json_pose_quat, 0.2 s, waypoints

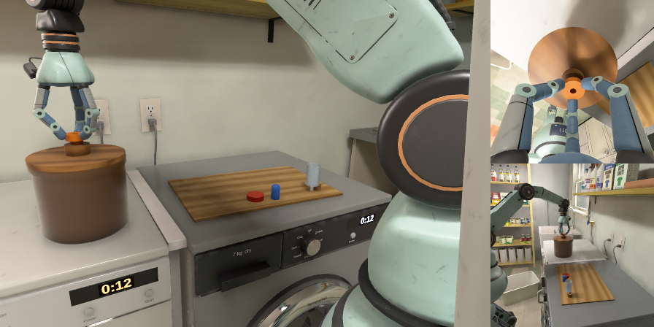R 587 79 205, 0 -1 -100, -22 -98 1, 30, tips 0 -21 145, 20 12 145, -20 13 145. Base. Camera -49 359 328, 58 -77 -28, -79 -61 2
{"arm": {"position": [0.587, 0.079, 0.205], "rotation": [0.006, 0.994, -0.110, 0.001], "gripper": 0.030, "thumb": [0.000, -0.021, 0.145], "index": [0.020, 0.012, 0.145], "middle": [-0.020, 0.013, 0.145]}, "base": [0.000, 0.000, 0.000]}

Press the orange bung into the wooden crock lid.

{"arm": {"position": [0.587, 0.079, 0.200], "gripper": 0.015, "thumb": [0.000, 0.007, 0.129], "index": [-0.015, -0.008, 0.119], "middle": [0.015, -0.008, 0.119]}}
